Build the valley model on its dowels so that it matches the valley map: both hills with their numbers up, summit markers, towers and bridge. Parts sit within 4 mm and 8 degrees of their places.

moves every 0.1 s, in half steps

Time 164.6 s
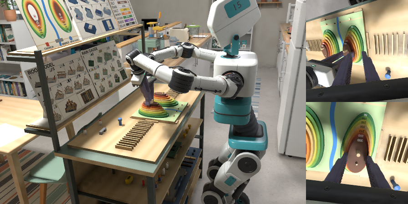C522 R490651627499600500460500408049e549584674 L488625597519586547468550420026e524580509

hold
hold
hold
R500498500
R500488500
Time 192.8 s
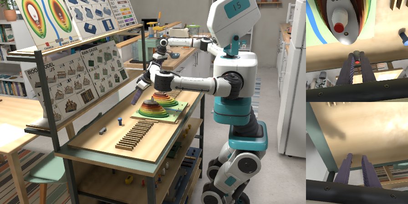C522 R500647758474596515435494424036e592587734 L467652637450585519463500407017e509592548

R459532568521516506500 L585476556
R468530551516510503500 L585478556
R480522531510506502500 L585476556
R492514513 L585476556
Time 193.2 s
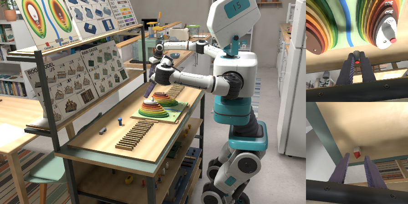C522 R494653767474593525430500429039e584590730 L486646649451585519463500407017e510588560

R497506506 L585476556
L583476556
L576482550
L566490542
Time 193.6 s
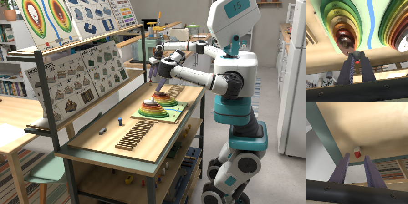C522 R494653768474593526430500429039e584591730 L504642661451585519463500407017e514585575

L547496531
L527502519
L511504508
L502504500
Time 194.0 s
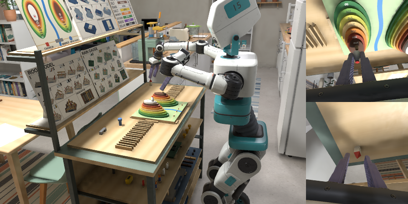C522 R494653768474593526430500429039e584591730 L509642665451585519463500407017e517584581

hold
L500502500
hold
hold
L502500498
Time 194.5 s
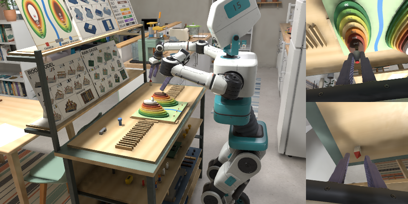C522 R494653768474593526430500429039e584591730 L509643664451585519463500407017e517584581

hold
L501506496
L501512496
L500516498
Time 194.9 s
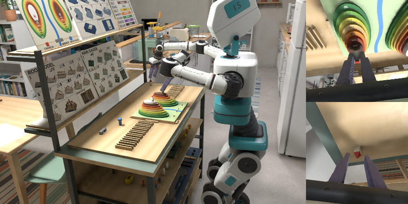C522 R494653768474593526430500429039e584591730 L510644664451585519463500407017e516585580

L500516500
L500514500
L500510500500500502515
L502506500
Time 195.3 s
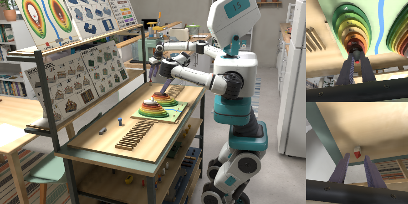C522 R494653768474593526430500429039e584591730 L510647664450585519463499407017e516586581

hold
hold
hold
hold
R500500500500502502500 L500498500
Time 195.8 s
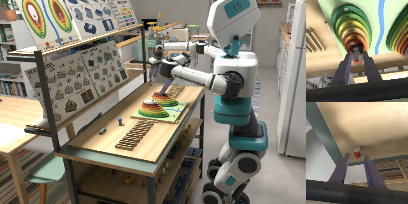C522 R494653768474593526430500429039e584591730 L510647664450585519463499407032e516586581

R500498500497512504500 L500488500500500498500
R500498500490528508500e500494500 L498472500501500496500
R500498500481550515500 L497452495503502494500
R502496502474570520500 L495438485506502489500
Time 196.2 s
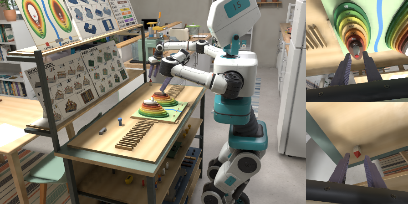C522 R494653768473593524416490447039e584590731 L510641663453586521462502407032e516583579

R504498501469584525500 L486444463507504483500
R502496500469592527500e511496506 L478456441507504481500
R502496500467594525500 L473472422508504479500
R502494500465594524500 L470486407508506477500
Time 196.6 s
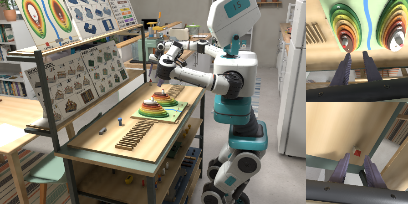C522 R494652768470593521407467516039e586590732 L506631651466590527461513409032e511583561

R502496500463594524500 L467492403508506477500
R502496500464594522500e510498502 L467490401508504479500
R504498503462594522500 L467490401508504479500
R502496502462592522500 L467492403508504477500
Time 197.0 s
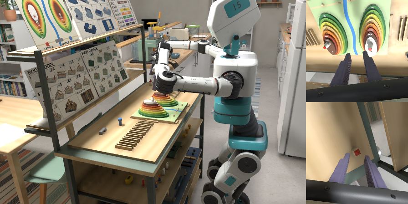C522 R495651768468593517450468581039e588591733 L498628629482592535460526412032e511590534

R502496502462592520500e506496503 L465492402506504477500
R502498500462590518500 L465490402506504477500
R500502502467576514500 L467490401506506477500e529516430
R498510502474556510500 L467490403506506479500e529510440
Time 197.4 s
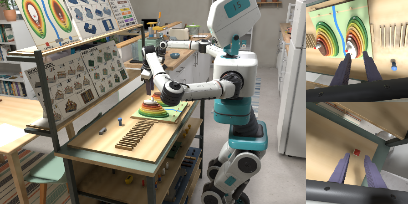C522 R495651769465593513515492598039e589591733 L491626607500591541462538416032e517596515

R498512502485534505500 L466492405506504479500
R496510501493516503500 L470492409506504479500
L475494424503504482500
L482496444502502488500
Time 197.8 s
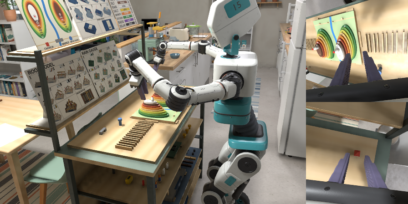C522 R494653769464593512532500595039e588592733 L484624587515588546466548419032e521598508

L490496468501502494500
L494498487
L498500498498500500500
hold
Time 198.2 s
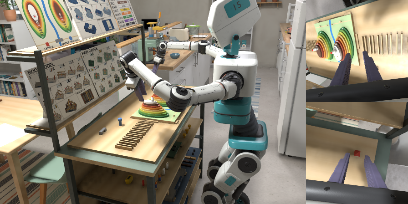C522 R494653769464593512532500595039e588592733 L482624582518587546467550420032e521598507

hold
R498510502
R495522503
R489536504
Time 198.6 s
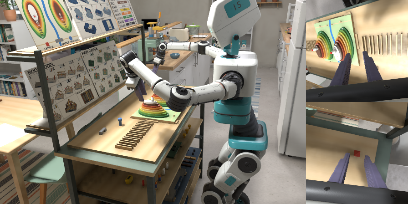C522 R494656770464593512532500595039e586594732 L482624582518587546467549419032e521598507

R485542505
R483544505
R485540503
R489528504
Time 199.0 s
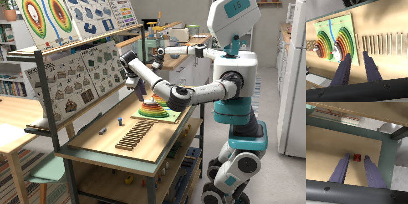C522 R491665770465593512532500595039e582598730 L482624583518587546467549419032e521598507

R493514503500500500461
R498506502
hold
hold
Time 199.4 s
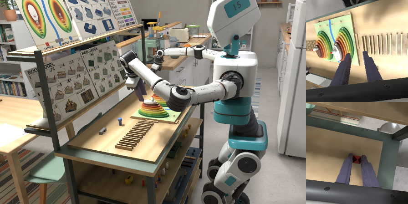C522 R490667771465593512532500595018e581599729 L482624583518587546467549419032e521598507

hold
hold
R500498498 L498502500
R501492496 L489510504497506504500
R501482492 L477520512492514509500
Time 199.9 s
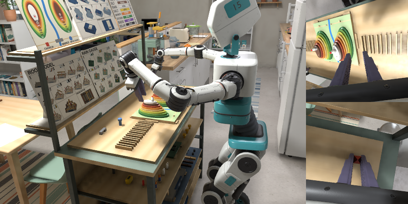C522 R490666770464593512531500595018e581599730 L481625583518588545465548420032e521598508

R506468477 L462534522487524516500
R510456457500502500500e538464517 L446548529484532522500
R513446439e540454515 L435558535479540525500
R517440426498500500500 L428562538477544526500
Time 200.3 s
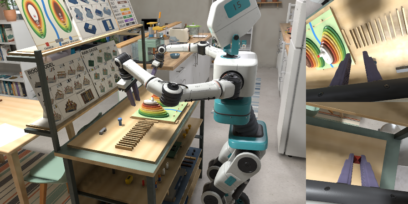C522 R492657761464592513533499595018e588592733 L470635589514594530441532426032e513597522

R519440418 L426564538475546524500
R519438418 L426564538476546522512
R517438418 L431562534476544520500
R517438416498502498500 L440558530479538517500
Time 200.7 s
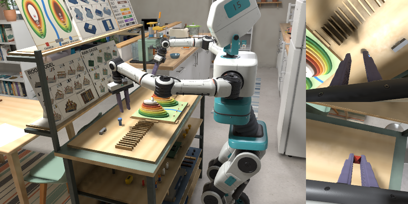C522 R496643743464592513533500595018e595585735 L455649597506599508415510448032e508597546

R517438416 L458548521483526513500
R518442414e504466491 L474534512490516508500
R518452410498500500500e504468491 L487518506497508506500
R519466408e498472489 L495508503
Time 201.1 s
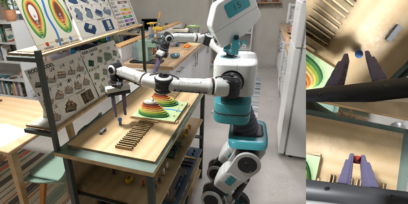C522 R500630724464592513534500594018e597577733 L448657600501600500408501461044e508598557

R519482404e492478488
R522494400e486480485
R522498398e481480482
R523498396498502500500e475480479
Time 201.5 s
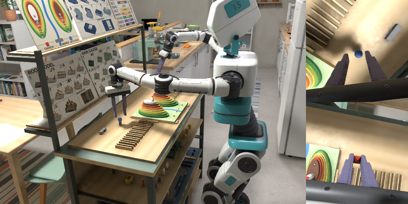C522 R505628699464592513534500594018e593571729 L448657600500600500408500461044e508598557

R521500396e470476474
R520502398e467472468
R522500398
R522500398
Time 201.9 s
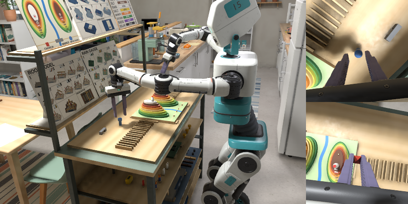C522 R510628679464592513535500594018e587567723 L448657600500600500408500461044e508598556

R520504398
R520512400500502500500
R521526404e455480443
R519536408e456486441
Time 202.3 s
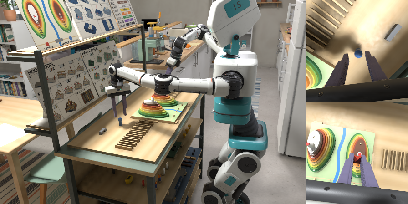C522 R514631657464592514536500593018e577562711 L448657600500600500408500461044e508598556

R518544410498500500500e454494441
R518550412e452500437
R518552412e452504430
R520552410e455508425
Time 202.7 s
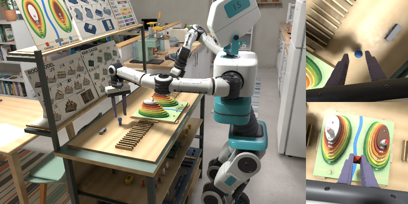C522 R519642637465592514537500593018e566561696 L448657600500600500408500461044e508598556

R520552412498500500500e458512419
R517550416
R515546428
R512542443
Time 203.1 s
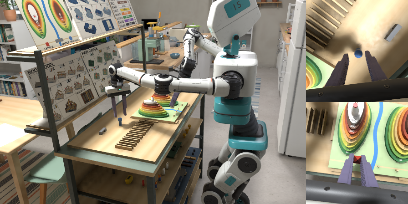C522 R522653618465593514537500593018e557564678 L448657600500600500408500461044e508598556

R508532465
R503518482
R501508494500500500500
hold
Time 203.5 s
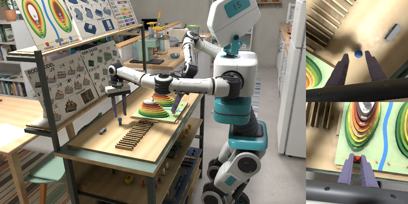C522 R524658613465593514537500593018e555567673 L448657600500600500408500461044e508598556

hold
R502500500 L496506499
R502502498 L494512497
R502508498498500498500 L496522497
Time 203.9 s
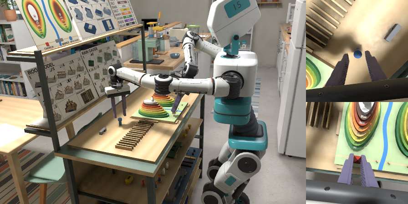C522 R524658613465593514537500593018e555567673 L447658600500600500408500461044e508599557

R502512498 L496528499
R500514500 L496528499
R500516500 L500522500
R500516500 L500516500
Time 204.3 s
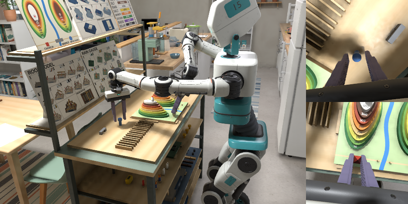C522 R524660613465593513537501593018e554568673 L447664600500600500408500461044e508602557

R500520500 L498512500
hold
hold
R500520500500500498515 L498502502500500500460
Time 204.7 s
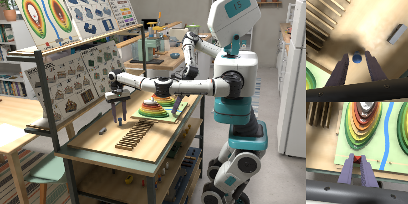C522 R524660613464592514537501593018e554568672 L447665600500600500408500461044e508602557

L498500502500500500460
L498500500500500500460
hold
L498502500500500498462
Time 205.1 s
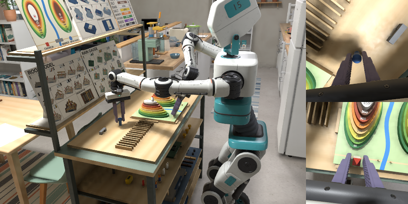C522 R524662613465593514537500593033e554569672 L447665600500600500408500461023e508602557

hold
R500496500 L502500500
R500486500498500500500 L504492503
R500472502e510482512 L506482503
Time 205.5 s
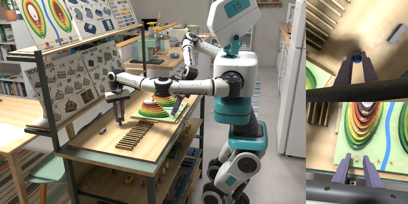C522 R524661613465593513537501593033e554569672 L447665600501600500408500461022e508602557

R501452506494498499500e517474528 L518464511
R503436515490498498500 L533448518
R503436537486498498500 L548434527
R504444560485498495500 L557428533
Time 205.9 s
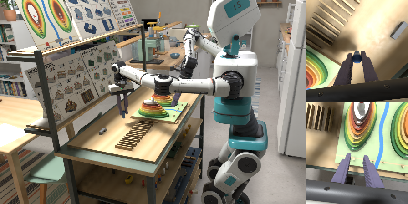C522 R524649617466594506536507593033e559564684 L454654604500600500408500461022e508597553

R506456580485498495500 L563424536
R507468595485498495500 L565424536
R509472599483498495500e575524623 L565428536e507454505
R508472601483498495500e585528613 L566432538e513438506
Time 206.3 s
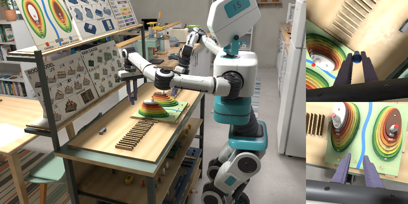C522 R526640637469595493535518592033e573567712 L468637612500600500408500461022e509589552

R508470601485498495500 L572446539e513444506
R509472599485498495500 L578464542e513454506
R509472599485498495500 L585484546e510466512
R508472601485498495500 L588494550
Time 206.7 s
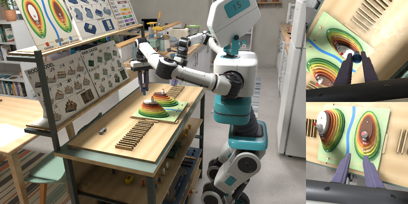C522 R528634659473594479533529590033e594576731 L485628622500600500408500461022e512578554

R506472601485498495500 L590500551
R506472601485498495500 L590500551
R509472599485496495500 L589506548
R509472599485496495500 L587516548
